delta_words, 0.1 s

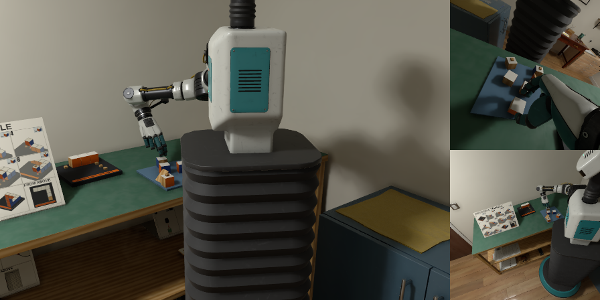R -250 563 1643, 19 98 8, 40 0 -92, 45, tips 15 17 124, 24 77 126, 6 77 125, -10 40 66, -21 39 60. Base. Camera 639, 0 32 95, 100 -1 0

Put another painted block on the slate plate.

R right 3 down 1 ccw 1 open 1t500499500i500501500m500500500r500500500l500500500
